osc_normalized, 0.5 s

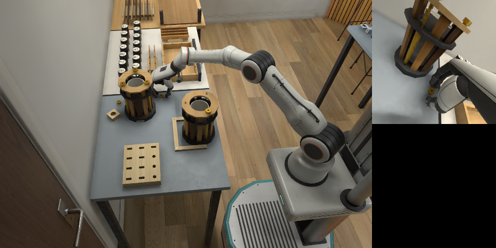R 619 -584 845, 2 0 -100, 96 -29 2, 38, tips 21 36 177, 34 96 178, 9 96 178, -14 57 94, -30 55 84. Base. Camera 618 544 1950, -8 -63 -77, -99 12 0

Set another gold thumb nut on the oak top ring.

[0.005, 0.001, -0.015, 0.000, 0.000, 0.000, 0.56, -0.001, 0.037, 0.000, 0.000, -0.025, 0.000, 0.000, -0.031, 0.000, 0.000, 0.000, 0.000, 0.000, 0.000, 0.000, 0.000, 0.000, 0.000]
